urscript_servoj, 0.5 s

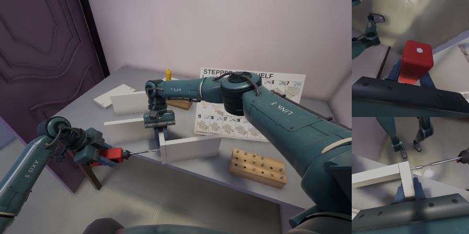R joints 80 16 -104 49 -67 91 -137, 503 -133 81, -45 9 -89, 21 98 0, 18. L joints 41 16 -37 78 -117 89 112, 507 53 78, -5 -51 -86, 98 -20 6, 42. Torso joints 405. Base. Head -22 42. Camera 107 -31 580, 69 -28 -67, -37 -93 0
servoj([1.3983, 0.2715, -1.8229, 0.8527, -1.1692, 1.5800, -2.3988]) # right
rq_move(214) # right
servoj([0.7153, 0.2808, -0.6483, 1.3532, -2.0434, 1.5555, 1.9500]) # left
rq_move(158) # left
set_torso([0.405])
set_base([0.000, 0.000, 0.0000])
set_head([-0.3823, 0.7330])

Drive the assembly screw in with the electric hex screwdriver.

servoj([1.3960, 0.2676, -1.8172, 0.8499, -1.1604, 1.5683, -2.3789]) # right
rq_move(255) # right
servoj([0.7115, 0.2727, -0.6555, 1.3627, -2.0499, 1.5449, 1.9582]) # left
rq_move(181) # left
set_base([0.000, 0.000, -0.0001])
